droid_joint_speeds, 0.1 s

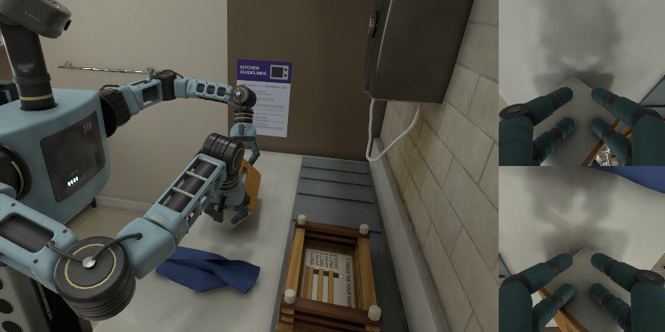R joints 72 20 -67 96 -96 86 72, 447 53 95, -3 41 -91, -100 0 4, 18, tips 19 -17 131, 19 17 131, -19 16 131, -19 -17 131. L joints 107 83 -107 103 -61 75 15, 444 321 95, 7 -50 -86, 100 1 8, 18, tips 19 17 131, 19 -17 131, -19 -16 131, -19 18 131. Torso joints 695. Base. Camera 576 -615 563, -11 89 -45, 99 13 2

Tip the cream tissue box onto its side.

[-0.02, -0.23, 0.08, -0.65, 0.48, 0.30, -0.16, 0.84, 0.000, 0.000, 0.000, 0.000, 0.000, 0.000, 0.000, 0.000, 0.000, 0.000, 0.000, 0.000, -0.02, -0.48, -0.18, -0.57, 0.38, 0.45, 0.10, 0.84, 0.000, 0.000, 0.000, 0.000, 0.000, 0.000, 0.000, 0.000, 0.000, 0.000, 0.000, 0.000, 0.000, 0.000, 0.000, 0.00]
